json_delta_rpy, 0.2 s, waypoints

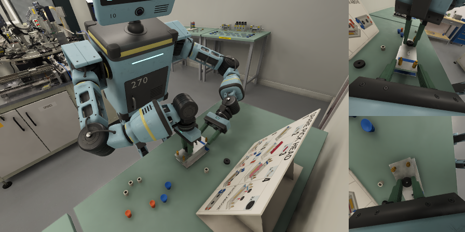R 476 -82 912, 1 0 -100, -100 8 -1, 24. L 475 21 898, 2 -93 -37, -100 -2 0, 54. Base. Camera 815 -382 1424, -64 48 -60, 64 76 -9

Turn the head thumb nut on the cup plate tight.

{"right": {"position": {"x": -0.2, "y": 0.9, "z": 1.0}, "rotation": {"roll": 0.0, "pitch": 0.0, "yaw": 12.0}, "grip": 0.36}, "left": {"position": {"x": -0.2, "y": -0.5, "z": 0.0}, "rotation": {"roll": 0.0, "pitch": 0.0, "yaw": 0.1}, "grip": 0.40}}
